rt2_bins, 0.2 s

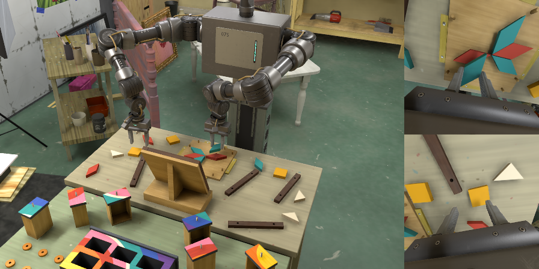R 454 -343 885, 0 0 -100, 14 -99 -1, 63. L 331 -10 886, 0 0 -100, 1 -100 0, 36. Base. Camera 1756 539 1948, -77 -33 -55, -40 91 1

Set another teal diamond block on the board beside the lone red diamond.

0 129 117 120 128 128 128 109 124 116 123 128 128 128 181 128 128 128
